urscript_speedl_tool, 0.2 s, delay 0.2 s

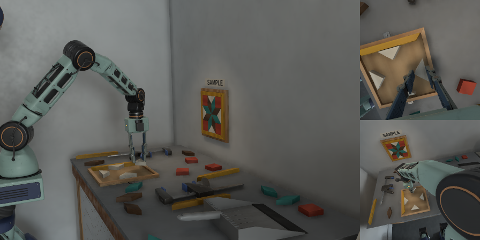R -199 404 1653, 1 100 2, 91 -1 42, 37. Base. Camera 472, 0 14 99, 100 3 0

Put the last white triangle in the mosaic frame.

speedl(in_tool([0.000, 0.000, 0.000, 0.00, 0.00, 0.00]), a=5)
rq_move(202)
set_base([0.000, 0.000, 0.00])
